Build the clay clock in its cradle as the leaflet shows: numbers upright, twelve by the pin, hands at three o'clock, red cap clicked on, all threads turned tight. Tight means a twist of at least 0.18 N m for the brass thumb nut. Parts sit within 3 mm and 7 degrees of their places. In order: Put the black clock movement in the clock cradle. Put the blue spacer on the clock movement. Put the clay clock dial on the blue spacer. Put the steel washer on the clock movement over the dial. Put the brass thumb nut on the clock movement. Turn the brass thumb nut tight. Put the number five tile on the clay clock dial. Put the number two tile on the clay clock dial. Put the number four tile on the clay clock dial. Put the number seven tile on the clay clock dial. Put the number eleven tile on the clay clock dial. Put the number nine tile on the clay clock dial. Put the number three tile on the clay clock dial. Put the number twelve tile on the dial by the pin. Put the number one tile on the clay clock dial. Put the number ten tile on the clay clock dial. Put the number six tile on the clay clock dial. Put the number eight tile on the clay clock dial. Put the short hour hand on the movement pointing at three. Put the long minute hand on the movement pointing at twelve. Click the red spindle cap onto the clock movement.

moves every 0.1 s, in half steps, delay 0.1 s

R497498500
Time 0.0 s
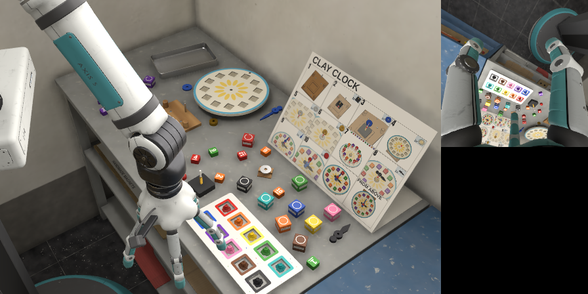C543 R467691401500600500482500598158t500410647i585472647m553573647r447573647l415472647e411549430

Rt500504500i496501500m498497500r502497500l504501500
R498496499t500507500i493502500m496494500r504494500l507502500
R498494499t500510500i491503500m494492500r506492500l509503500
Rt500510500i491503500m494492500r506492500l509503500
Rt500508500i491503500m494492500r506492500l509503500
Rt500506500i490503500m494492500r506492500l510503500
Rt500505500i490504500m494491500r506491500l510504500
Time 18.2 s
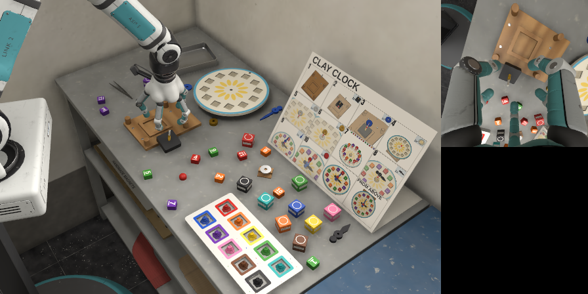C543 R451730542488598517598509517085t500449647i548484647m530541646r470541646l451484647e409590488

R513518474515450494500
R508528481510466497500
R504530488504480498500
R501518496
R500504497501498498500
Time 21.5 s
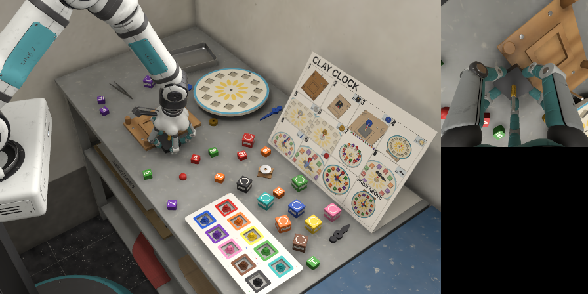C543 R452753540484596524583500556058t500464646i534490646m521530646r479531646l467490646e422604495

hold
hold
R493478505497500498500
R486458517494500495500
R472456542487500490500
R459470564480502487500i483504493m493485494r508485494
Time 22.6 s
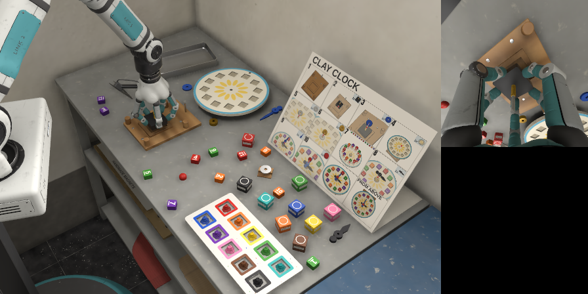C543 R440747559499600502583500555057t500464646i533489646m521530646r479530646l467490646e406602507

R493502505498500499500m493484494r507485494l517504493
R498496499
hold
hold
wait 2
Ri482504493m494484494r506485494
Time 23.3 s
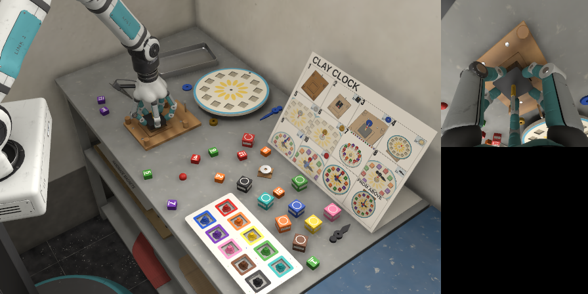C543 R439748561500600500583500555057t500463646i533489646m521530646r479530645l467489646e405604510

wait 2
R498504499
R500510500
R501510498
R500506497r505485495l517504493
R498504496
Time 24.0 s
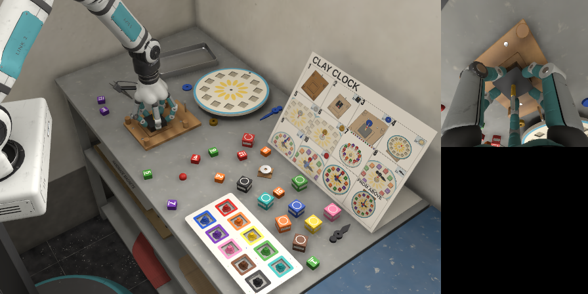C543 R440751561500600500583500555057t500463646i533489646m521530646r479530645l467489646e406605510

R497504498
R497506498
R498506499
hold
Rm495485495r505485495
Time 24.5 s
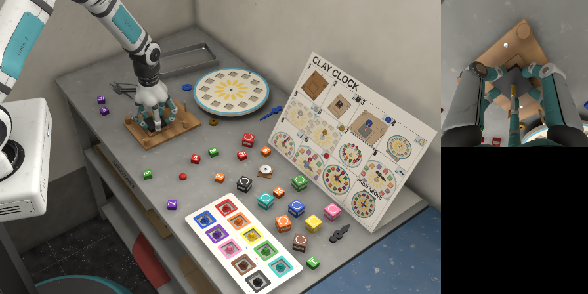C543 R439752561500600500583500555057t500463646i533489646m521530646r479530645l467489646e406606511

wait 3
Rt500507498i491502497m498492498r502492498l509502497
R500498497t500499500i499500500m500499500r500499500l501500500
Ri501500500m500501500r500501500l499500500
Rm500501500r499501500
Rt500500499m501500500
R498498499t500499500i501500500m501500500r499501500l499500500
Rt500495500i505498500m504504500r497504500l495498500
Rt500494500i507498500m505505500r496504500l493497500
Rt500496500i505498500m503504500l495498500
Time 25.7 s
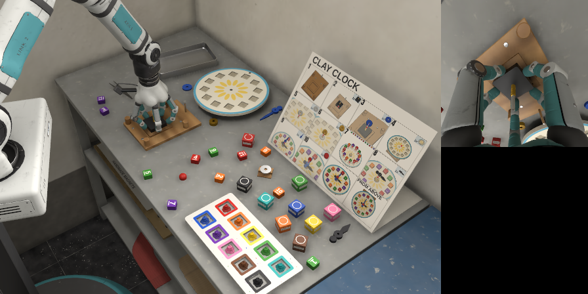C543 R440752561500600500583500555064t500459646i537488646m523532646r477533646l464488646e407606511

Rt500499500m501501500
hold
hold
R500478503498500499500t500503500i497501500m498498500r501498500l502501500
R503460512500500497500t500506500i494502500m496495500r503495500l506502500
R513454538500500490500t500509500i491503500m495493500r505492500l509503500
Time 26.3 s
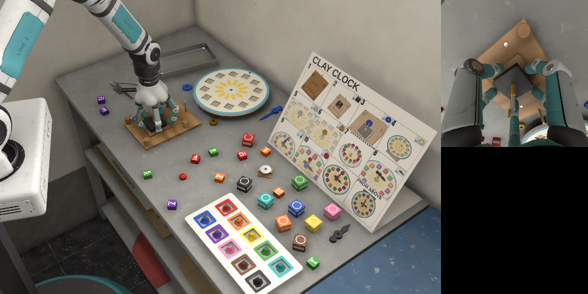C543 R440751561500600500583500555071t500457646i541486646m526535646r474536646l459486646e406606511

R523460564498502483500t500510500i490504500m494492500r506491500l510504500
R530474591496504479500t500511500i489504500m494491500r506491500l510504500
R534490601497504478500t500511500i489504500m493491500r507491500l510504500
R536498605500504474500t500501499i498501499m499498499r502499499l502501499
R536496603500504474500t500505498i492503497m495493497r505493497l509503497
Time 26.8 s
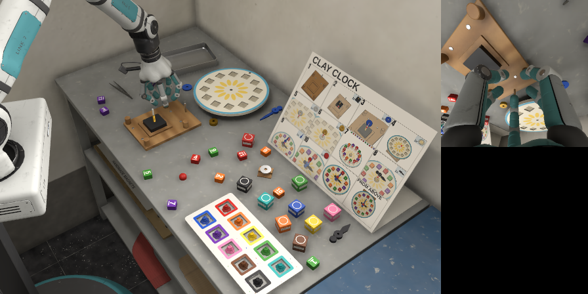C543 R447743580515599498584489553042t500472646i527491647m517524646r482524646l473491646e402610517

R532496595499504476500t500502500i498500500m499499500r501499500l502500500
R530498585499504479500t500502501i498500501m499499501r501499501l502500501
R525498571501502480500t500499501i502499501l498499501
R521498560501500483500t500503499i494502498m496495498r503495498l506502498
R515498545502500488500t500500501i500500501m500500501r500500501l500500501
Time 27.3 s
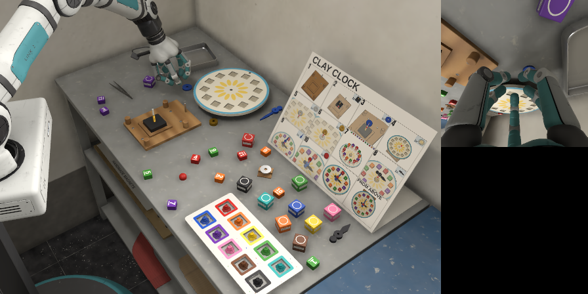C543 R456743605534594495582473551035t500475646i523492646m515521646r485521646l476492646e400629528

R511498532502502491500t500500501i500500501m500499500r500500501l500500501
R505498517t500505498i494502497m496495497r504495497l506502497
Rt500501500i501500500m500500501r500500501l499500500
Rr499501501
Rm502503502
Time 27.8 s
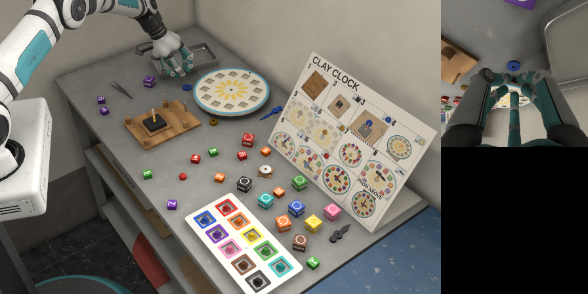C543 R459743613540591496580467550026t500479645i519494645m512517645r488517645l481494645e399638532

hold
Rt500499500
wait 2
R504504498t500504500i498501500m498497500r502497500l502501500
R510510497t500507500i494502500m496494500r504495500l506502500
R510516497i491503500m497496500r506492500l509503500
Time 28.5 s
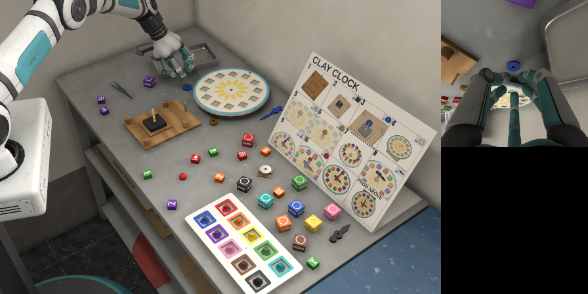C543 R460744613540591496580467550028t500478647i522493646m513518647r487518647l478493646e400638532

R510514497t500505500i496501500m497495500r503496500l504501500
R510516497t500505500i495501500m497496500r503496500l505501500
R510514497t500502499i497501499m497497498r502497498l503501499
R508516496t500505497i491503496m495493495r506492495l509503496
R510512497t500501500i499501500m499499500r501499500l502501500
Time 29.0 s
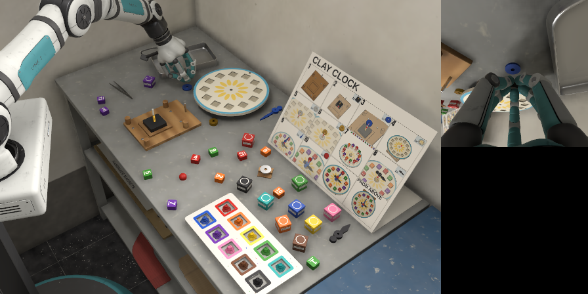C543 R463749613540591496580467550012t500486646i513496646m508511646r492511646l486496646e401643532

R507506498t500502500i497501499m498497499r502497499l503501499
Rr501498499
Rt500499501i501500501m500501501r499501501l499500501
Rt500500501i500500501m500501501r500501501l500500501
Rt500501500i499500500l501500500
Rt500505498i494502497m496495497r504495497l506502497
Rt500502500i499500500m499498500r501499500l502501500
R498498496t500503498i496501498m498497498r502497498l504501498
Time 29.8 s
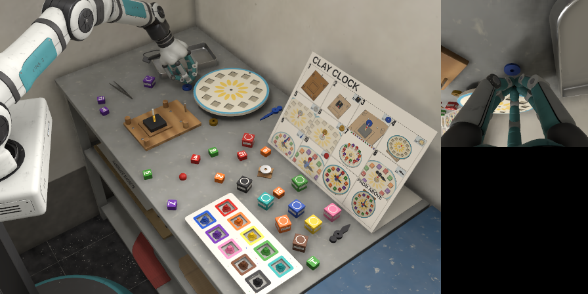C543 R464750613540591496580467550007t500488646i511497646m507510646r494509646l489496646e402646532

R500504497t500501500i500500501m500500501r500500501l500500501
R502512497m499499500l501500500
R502516497
R502514497
R500510497
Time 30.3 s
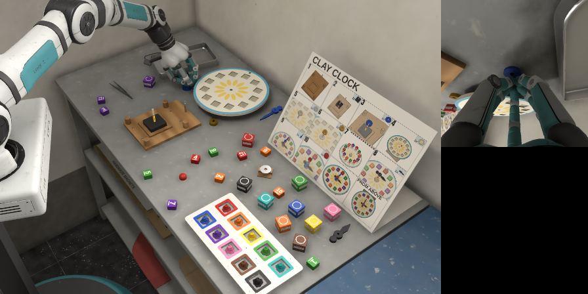C543 R465753613540591496580467550009t500488647i512496647m507510647r493510647l488496647e403648532

R498506496
R497504498
R497506498
hold
hold
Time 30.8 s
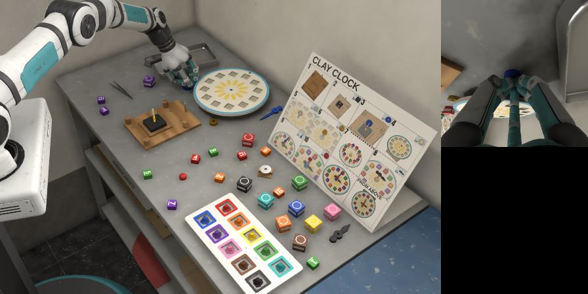C543 R465755613541591496580467550008t500490646i511497647m507511647r493510647l488497647e403650532

R493504492i499499499
R486504489
R483504486t500498501i499498500
R483504486i499499500
R484504485
R484504485
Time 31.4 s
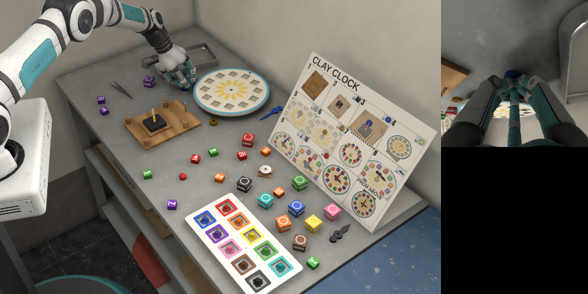C543 R462755611541591496580467550007t500490646i511498646m507511647r493510647l488497647e402646532

R484504485t500497501
R483504486t500497502
R483502486t500497502
R483502486t500497502
R483502486
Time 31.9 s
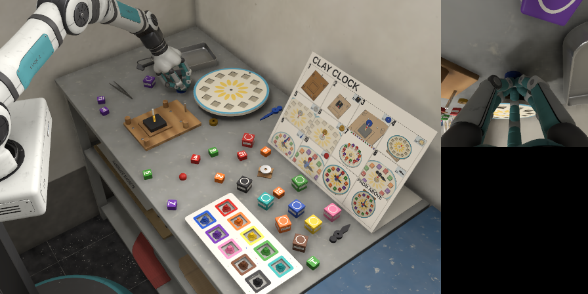C543 R458755609541591496580466550008t500490646i511498646m507511647r493510647l488497647e400641532

R483504486i500498500
R483504486
R483502486
R484502485t500496502i499498501
R486504486
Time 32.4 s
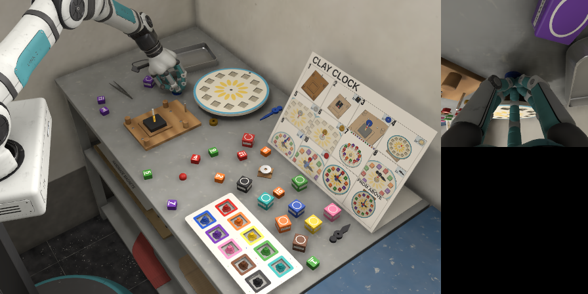C543 R454755607541591496580466550008t500489647i511497646m507511647r493510647l488497647e399637532

R490504490
hold
hold
R498486496
R498468496i500498500
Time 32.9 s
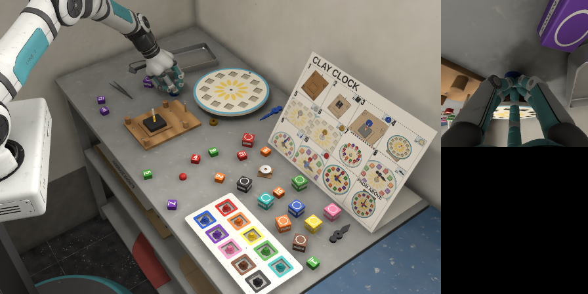C543 R453755605541591496580467550008t500489647i510497647m507511647r493510647l488497647e398636532

R500450497t500500499i500500499
R498444496t500502498
R498444496
R497456498
R498474499t500502500
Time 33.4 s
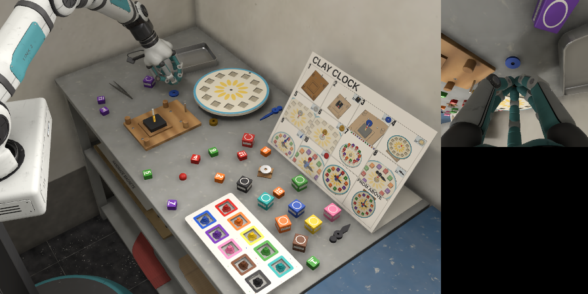C543 R453744605540591496580467550009t500487647i512496647m507510647r493510647l489496647e397627529

hold
R500496497
hold
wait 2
Rt500497501i504499502m502502501r498502501l496499502
Rt500479506i525492508m509512505r491512505l475492506
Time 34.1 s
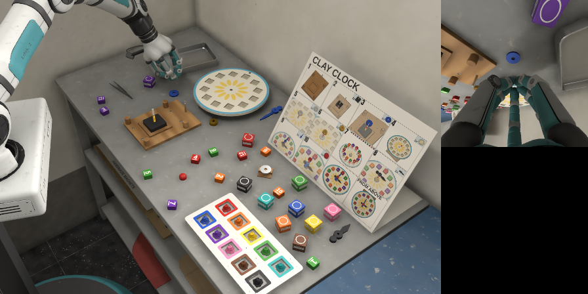C543 R453741605540591496580467550009t500488647i512496647m507510647r493510647l488496647e397626528

Rt500456507i560480504m525534507r476533507l438480504
Rt500436500i585473487m535548502r462553500l415472487
Ri569478480m534546496r467545496l425475475
Rt500470493i540487481m522531493r479528494l463488483
Rt500484495i516495489m512518494r488516494l487496492
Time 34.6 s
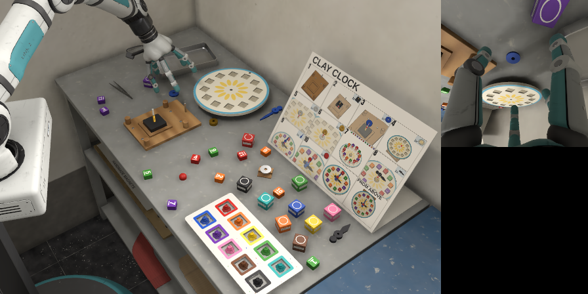C543 R453741605540591496580467550138t500421651i598468641m545561652r455561651l399467639e397626528

Rt500490496i510497492l491498493
Rt500495498i507497493
R498498499500502500500t500507500i505498495m500499499r500500499l495498495
R498496499506512502500t500512500m498496499r503496499
R498496499512524504500t500513500m496493500r505494500
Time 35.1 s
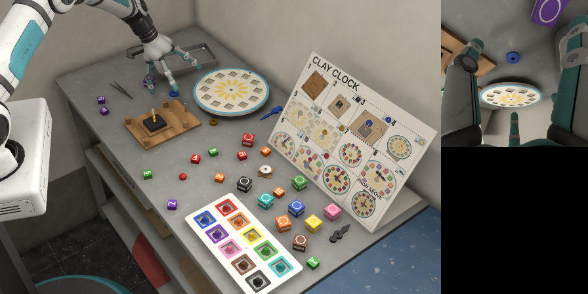C543 R453741605540591495581467549158t500414647i612464630m551571647r448571647l388464630e397626528

R500496497517538508500t500509500m495492500r506493500
R500498497520550511500t500506500m494492500r506492500
R500498497523558513500t500504500m494492500r506491500
R498498499523564513500t500504500m494492500r506491500
R500496500522568515500t500505500m494492500r506491500
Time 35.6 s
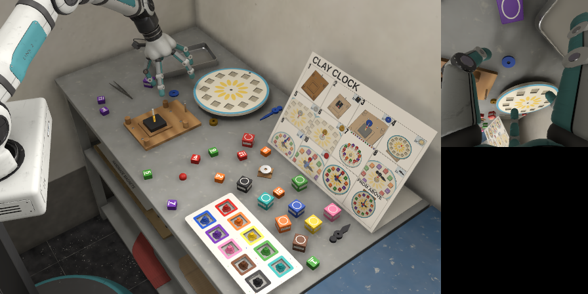C543 R452741605530595497595470504129t500427647i613463629m543559647r457559647l387463629e399626528

R500498500520570516500t500506500m494492500r507491500
R500498497519572515500t500507500m494492500r507491500
R500496497516572515500t500507500m494491500r507491500
R500496497513568516500t500507500m493491500r507491500
R500498500510564516500t500508500m493491500r507491500
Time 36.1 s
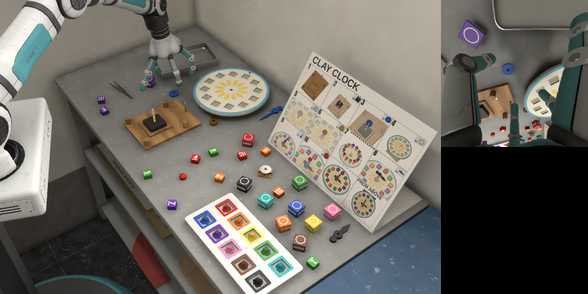C543 R452741605514599498579488440101t500437647i613463629m534546647r467545647l387463629e403628526

R498502499507558513500t500508500m493491500r507491498
R500506497506552512500t500508500m493491496r507491494
R498512499504544511500t500509499m493491491r506491490
R498518499504536508500t500510499m494491488r506491488
R500524497502524504500t500510496m494492490r502496494
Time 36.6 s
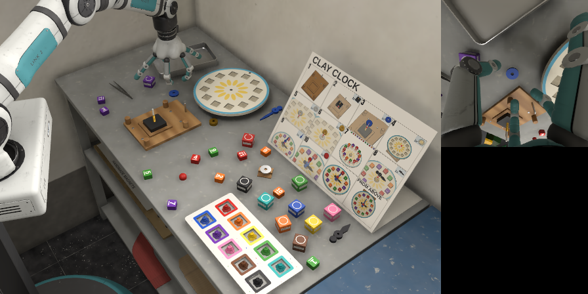C543 R452743606502600500542499409067t500451647i613463629m522531641r478530639l387463629e407632526

R500522497500514503500t500511492m498496494r503496496
R500514497t500511489m498497497
Rt500509491
R498496499t500503495
Rt500502497
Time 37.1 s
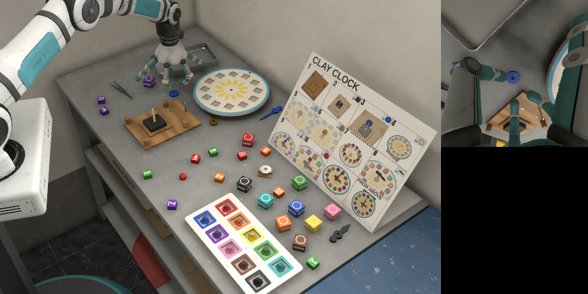C543 R452747606500600500533500406047t500468634i613463629m518525632r482525633l387463629e409636527

Rt500502499
Rt500500502i500500501m499499500r501498499l500500501
Rt500502500i497501503m497497498r502496498l503501503
Ri500500501m500500501r500499500l500501500
Rt500502498i499500500m499499500r501499500l501500500
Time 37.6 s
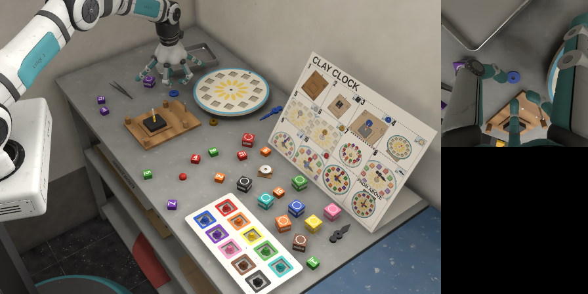C543 R452747606500600500533500406042t500469634i611464631m516523632r483522632l389464631e408636527

Rt500499499i502499498m501501501r499502501l497499497
R498500496t500499500m499499500r501500501
R495514493t500500501i501500499m501500500r500501500
R493530489500502500500t500501500i499501501m499498499r501498499l498499498
R490542490t500500499i500500499m500499500r500499500l497499497
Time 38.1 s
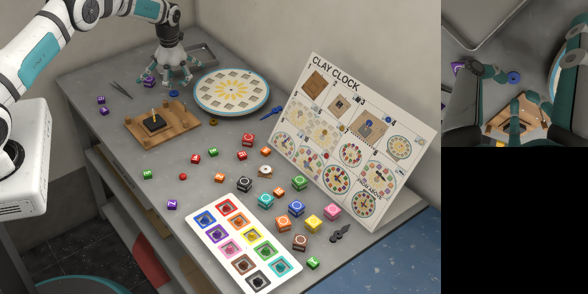C543 R452750605500600500533500406042t500470633i612463630m517523632r483523632l390464632e409636527

R493546492t500503500i501500499
R497538495t500503499i500500501m499499500r501499500l498500498
R500526497t500505499i497501503m498498499r502498499l501501501
R498512499t500501500i500500501m500500501r501500500l496499496
Rt500499501i501500499m500501501r500501501l496499496
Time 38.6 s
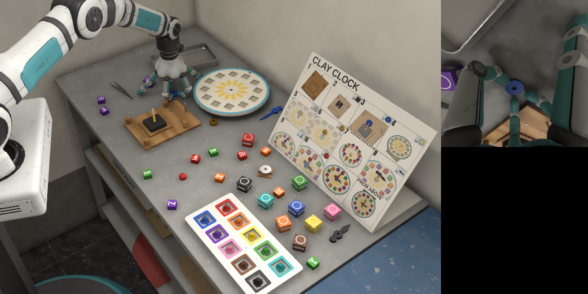C543 R451760604500600500532500405036t500474632i610464632m515521632r485521632l391465633e409642528

Rr499501501l496499496
Rt500501500m499498500r501498500l497499497
Rt500505500m497496500r503496500
Rm497496500r503496500
Rt500504500m497496500r503496500
Rt500504500m497496500r503496500
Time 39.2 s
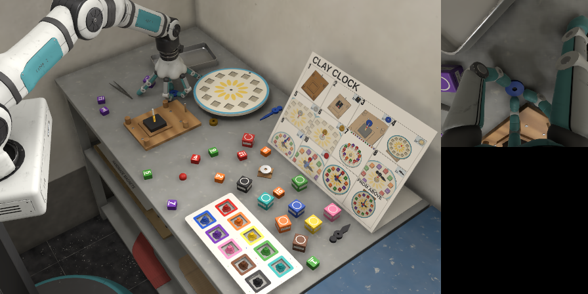C543 R451760604500600500532500405030t500477632i611464631m514519633r487519633l390465632e409643528

Rt500502500m498498500r501498500
Rt500501498i501499498m499498498r501498498l498499498
Rt500503497i498500501m498497497r502497497l501500501
Ri496501504l504501503
Ri496501503l505501504
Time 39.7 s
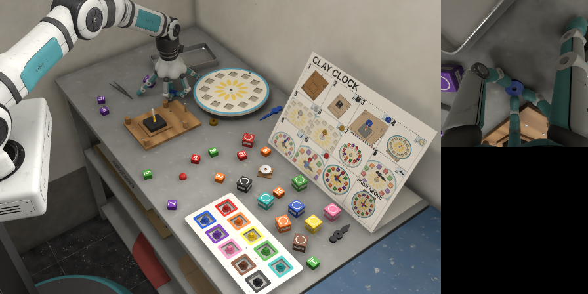C543 R451760604500600500532500405028t500477633i608465633m513517633r488517633l391465633e409643528

Ri497501502l505501504
Ri497501503l506502504
Rt500503498i495502504m498498498r501498498l503501502
R500494497t500502498i497501502m499498498
R500476497i500500499l503501502
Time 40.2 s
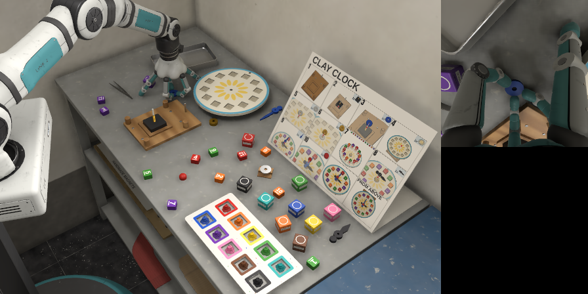C543 R451760604500600500532500405028t500477633i604466637m513517633r487517633l397466637e409643528

R498452496l503501502
R498422496r501498499l503501502
R496406486500498500500t500503499l503501502
R487404459500496500500
R478418429500492500500
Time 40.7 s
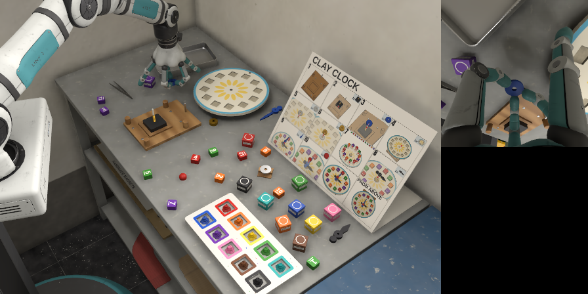C543 R451745603500600500533500406028t500477632i600468640m513517632r487517632l400467640e408631525

R472448404500490500500
R468478390500490500500t500503498i504499497l502501501
R469494391499490502500i503499498
R470498399499490502500l503501501
R474500413497490500500l503501501
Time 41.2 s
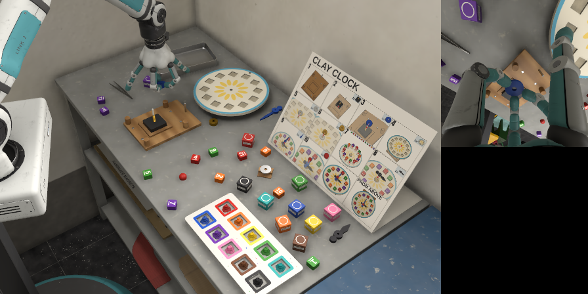C543 R444734579500600501541501409028t500477633i600467640m513517633r487517632l403469641e403605512

R479498427498492499500i501500499l502501501
R484498444500494500500
R488498457
R493498477499498502500i498501501l501500501
R496498492i496501502
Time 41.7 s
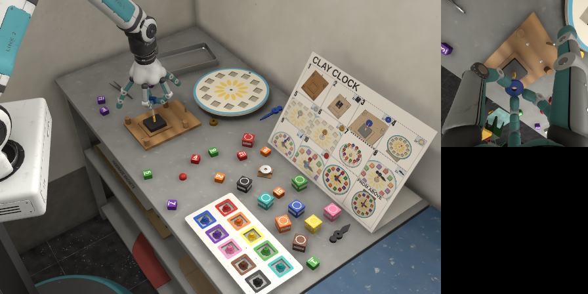C543 R439734561500600501547501412028t500477633i602467638m513517633r487517632l406470642e401596503

hold
Ri495501503
Ri495502503
hold
hold
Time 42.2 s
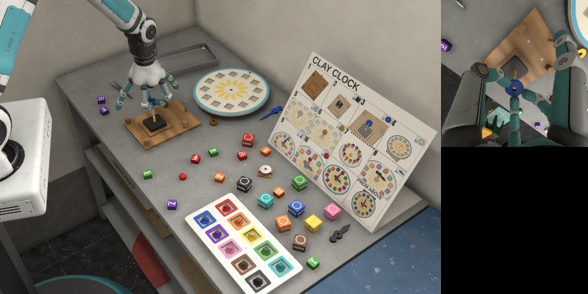C543 R439734561500600500547500412028t500477633i595469642m513517633r487517632l407470643e401595503

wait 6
Rt500504497
R498500499
R500512497
R498524496
R498528496t500502498i502499499m499498499r500498499l498499499
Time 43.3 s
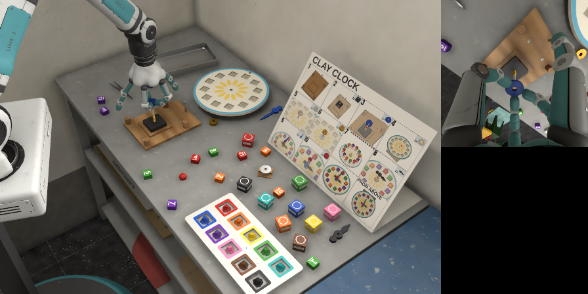C543 R439735561500600500547500412028t500478632i593470643m513518633r487518633l407470643e401596504

R497526498500500497500i503499498l496499498
R498524499i504498497l496499497
R497524498500500500500t500502499i504499498l497499498
R500522497
R500518497i502499499r501499499l498499499
